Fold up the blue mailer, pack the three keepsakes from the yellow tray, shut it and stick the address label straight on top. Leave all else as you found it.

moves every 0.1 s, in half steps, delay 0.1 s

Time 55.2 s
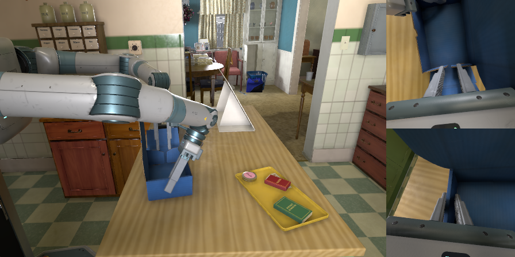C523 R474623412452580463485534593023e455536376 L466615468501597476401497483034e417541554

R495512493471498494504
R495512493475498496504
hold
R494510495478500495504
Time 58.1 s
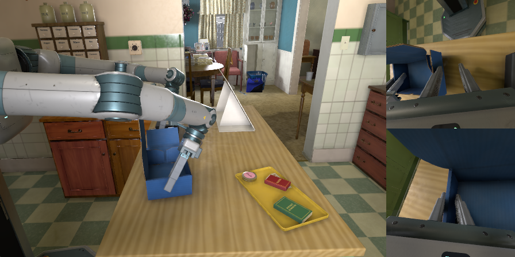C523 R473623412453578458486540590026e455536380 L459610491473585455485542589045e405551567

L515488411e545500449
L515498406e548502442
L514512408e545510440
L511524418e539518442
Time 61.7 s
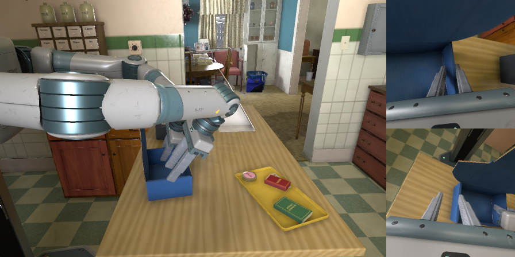C523 R478601402445583508483479596044e450528342 L464624469461587530484462591026e435540509

hold
hold
L495508506
L496506507521500504518
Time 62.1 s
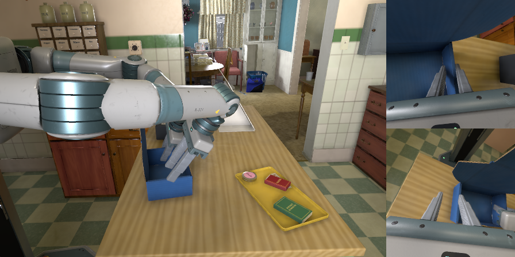C523 R478601402445583508483479596044e450528342 L464624469461587530485461591026e435540509

L496502507519500503500
L497490501509500500500
L497478501490500497500
R493498505498500499494 L496470498473500495500
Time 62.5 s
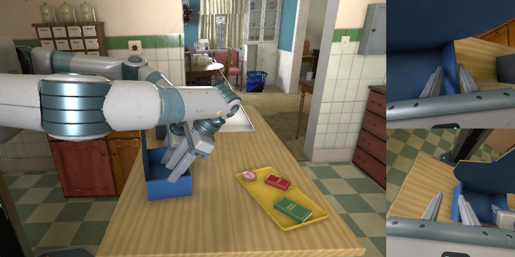C523 R478601401445583509483479596044e450528342 L464625469460584536485456588044e436541505

R491508513488500496500 L499456497456500493500
R488520523478500495494 L501446494446500490500
R484528530471500494500 L510438498440500489500e470482618
R482530534467500494500 L516436504445500489494e471484602
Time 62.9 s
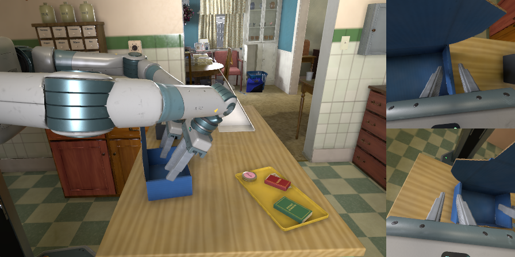C523 R477603403446584503483486598032e451528344 L464618468463592515484478596044e434538519

R482530534467500494500e516502574 L503446515467500494500
R483528527471500494500e517502572 L485462519491500500494
R488526519479500496500 L480486517504498502494
R491528509490500497497 L484506510505498503495
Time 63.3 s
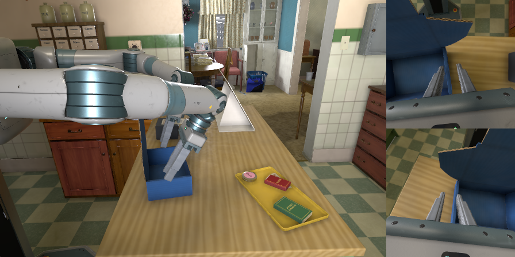C523 R475608409448585488483504598032e454528355 L464610471466594499484495599032e430534533

R493528501 L491520504
R494528499 L493528501502500501500
R492526498 L493530501
R492532498 L490536502
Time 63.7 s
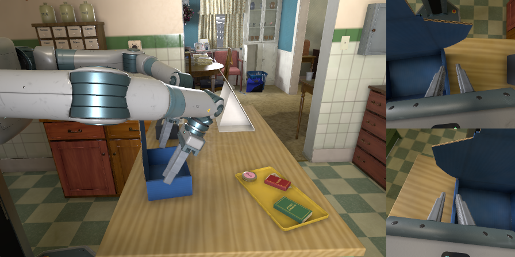C523 R474611409449585486483507598029e454529358 L463612471466594500483494598030e429535533

R490536497 L490542502
R488538496 L489544503
R488540496 L489544503
R488540496496500503500
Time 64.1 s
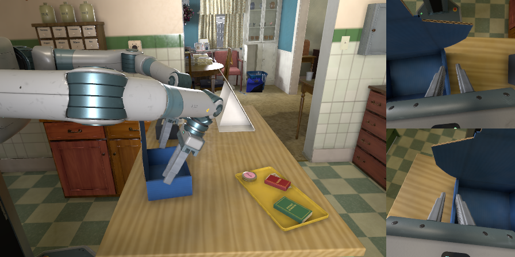C523 R474611409450585487483505598029e454530358 L463612471467595499483495598030e429536534

hold
hold
hold
R492526498 L492530503
R495514497 L494516503
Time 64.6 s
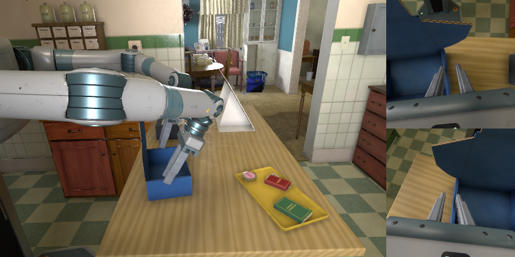C523 R474611409449585487483505598029e454531358 L463612471468595498483496598030e429536534

R498498499 L496500503
R500482496500500500500 L497486501
R507462481515500501500 L498484486
R518444462532500503500e486480427 L501486471500500500500
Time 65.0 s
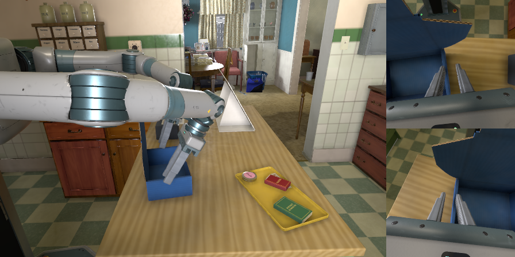C523 R474611409448584486483506598029e454530358 L463612471466594499483495598030e429536534

R528434433542500497500e478476400 L498502470
R537438411540500489500 L497522480
R546450395525502474500 L497540492
R553464386509502462500 L500544500498500499497
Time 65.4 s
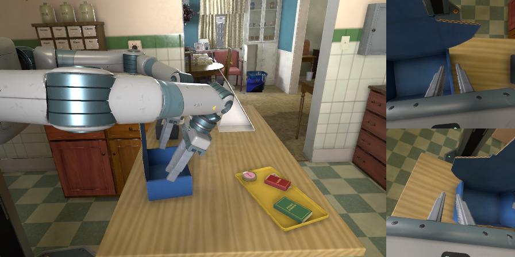C523 R479602400449586502483487598029e450526343 L464612468466594499483494598030e430536531

R556470380497504453500e451456395 L501534503
R557470378490504450500 L498522504500500500497e502508492
R557470378490506450500 Le502502492
R556470380490506450500 L497502501501500498497
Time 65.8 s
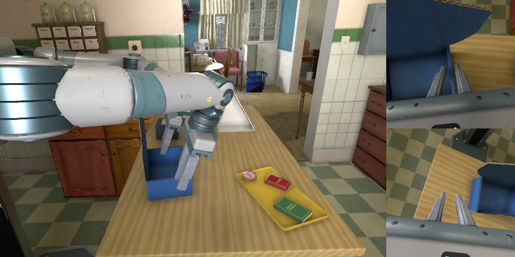C523 R488597381471595505482489598029e442519324 L464618467465594499483495598024e430540530

R547474396491504457500
R537480420493502467500 L497502501500500500497
R522486453495502479500 L496500503
L496500503500498500497
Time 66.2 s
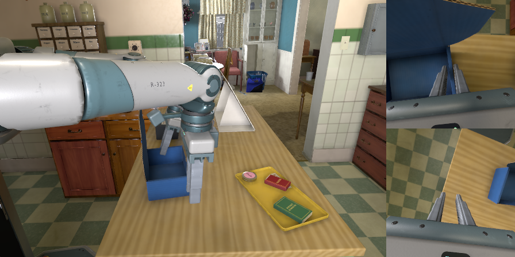C523 R496593363495600501483498599029e433515310 L464618467466594499483494598018e430539530

R502496492 L493498505498490499500
L487498507498478499497
R497498501 L480498508500464500500
L475500505500452500497
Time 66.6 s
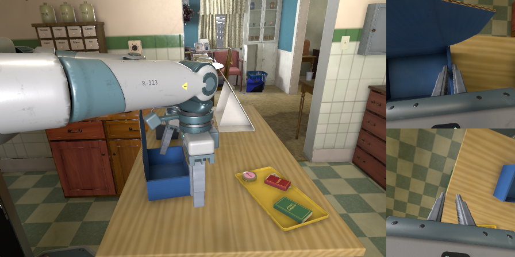C523 R498592360500600500483500599029e431515308 L463618468466594497478495597012e429539532

L474500502500444500500
L473500500500436500497e475504552
L476500494499430502500e473504551
R497498501 L479500489499422502500e475502548
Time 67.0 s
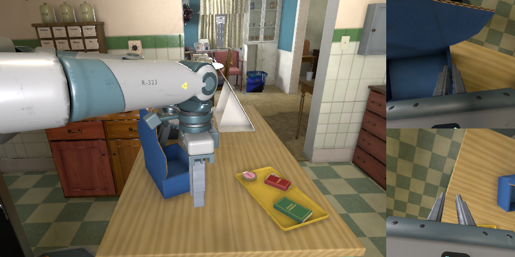C523 R498592360500600500484500599029e431515308 L460618468469594487451496587009e426540540

L485500481501416503500
L492500473501412503500
L500500466500408504500
L510500463498404504500e488502519
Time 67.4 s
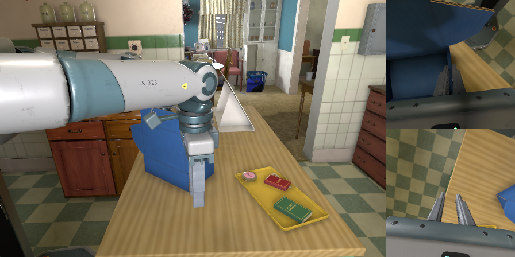C523 R498592360500600500484500599029e431515308 L457618465478594475418496557009e421540549

L524500458498402504500e497496505
L537500456498400504500
L551500454498398504500
L563498456498396504500
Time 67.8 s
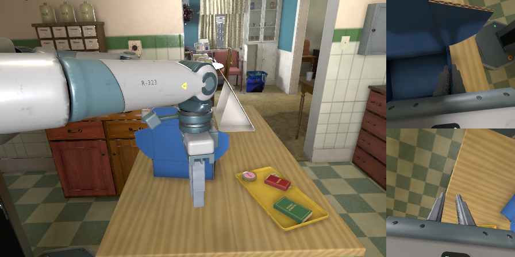C523 R498592360500600500484500599029e431515308 L461618458495594467400497506009e419539552

L578498462498396504500
L592498467496396503500
L601498476496398503500e535496437
L608498484497400501500
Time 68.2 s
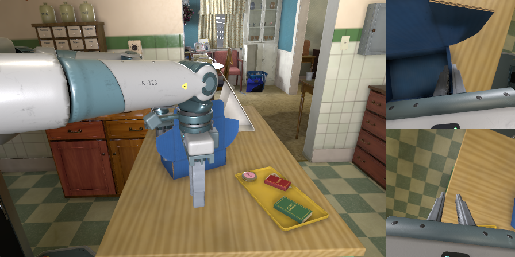C523 R498592360500600500484500599029e431515308 L473618452514594469413496451009e423539546

L613500496497402501500
L616498507496406500500
L615498517496410500500
L611498524496414498500
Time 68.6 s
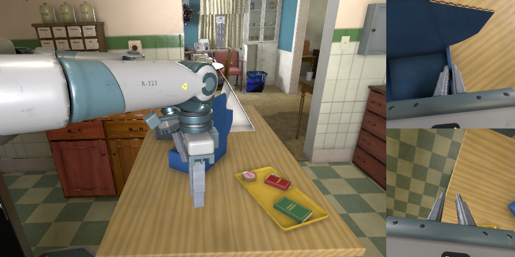C523 R498592360500600500484500599029e431516308 L492618450528594481452496412009e429538534

L605500532496418498500e524510424
L599498536496424498500e522506423
L588498539496432498500e520506427
L578498541496440498500e515512433
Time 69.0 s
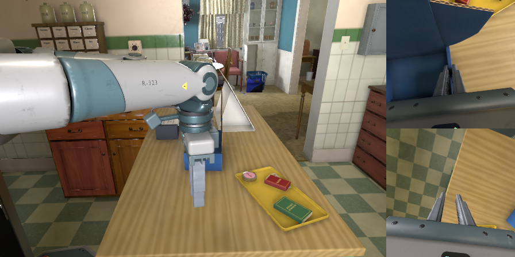C523 R498592360500600500483500599029e431515308 L510618454534594495496496400009e433539522

L567498540496448498500e512510438
L554498535496456498500
L534498525496470498500
L516498513497484496521
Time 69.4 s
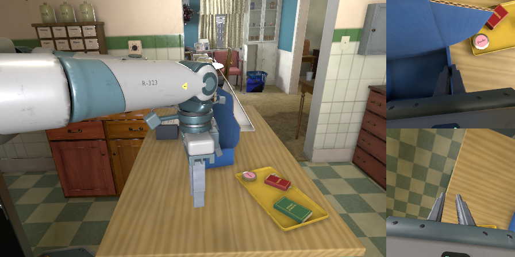C523 R498592360500600500484500599029e431515308 L522618460534594505526496404009e435539512

hold
hold
hold
hold
